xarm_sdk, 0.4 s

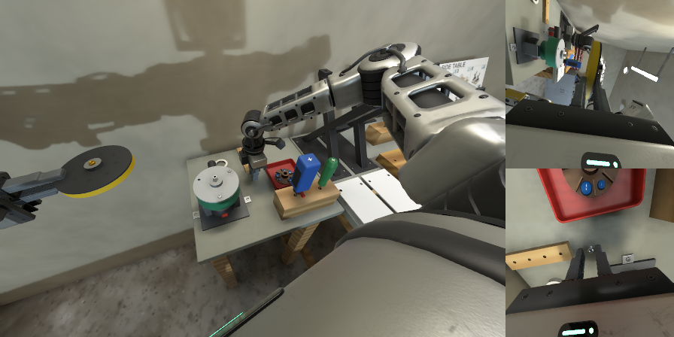R 449 -239 36, 0 0 -100, -99 17 0, 21. L 452 170 260, -8 -100 0, 0 0 100, 13. Base. Head -30 48. Camera 108 -39 504, 58 -33 -74, -50 -87 0
right.set_servo_cartesian([449.4, -239.0, 36.3, -179.9, 0.0, -99.8])
right.set_gripper_position(159)
left.set_servo_cartesian([451.6, 170.1, 260.0, 90.1, 0.1, -4.6])
left.set_gripper_position(103)
base.move(0.0, 0.0, 0.0)
head.move(-29.9, 47.9)

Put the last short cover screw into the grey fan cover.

right.set_servo_cartesian([449.3, -239.4, 27.7, -179.8, 0.0, -99.8])
left.set_servo_cartesian([451.5, 169.9, 260.6, 90.0, 0.1, -4.6])
left.set_gripper_position(1)
base.move(-0.1, 0.0, 0.0)
